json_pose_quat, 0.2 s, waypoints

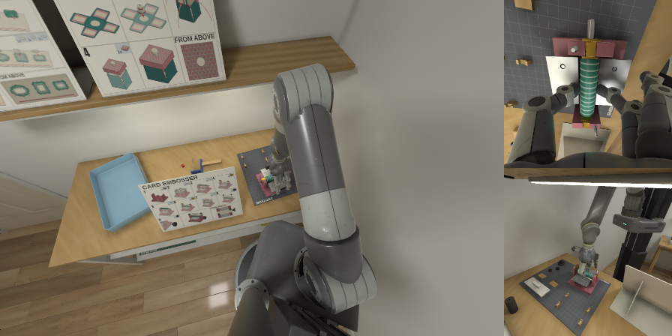R 469 218 93, 0 0 -100, -72 -69 0, 25, tips 0 -25 175, 30 98 175, 0 24 178, -30 99 175. Base. Head 20 61. Camera 2 179 977, 46 17 -87, 35 -94 0
{"arm": {"position": [0.469, 0.218, 0.093], "rotation": [0.000, 0.920, -0.392, -0.001], "gripper": 0.025, "thumb": [0.000, -0.025, 0.175], "index": [0.030, 0.098, 0.175], "middle": [0.000, 0.024, 0.178], "ring": [-0.030, 0.099, 0.175]}, "base": [0.000, 0.000, 0.000], "head": [0.353, 1.058]}

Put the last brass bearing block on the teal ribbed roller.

{"arm": {"position": [0.468, 0.219, 0.093], "rotation": [0.000, 0.920, -0.391, -0.001], "gripper": 0.029, "thumb": [0.000, -0.027, 0.175], "middle": [0.000, 0.026, 0.178], "ring": [-0.030, 0.100, 0.174]}}
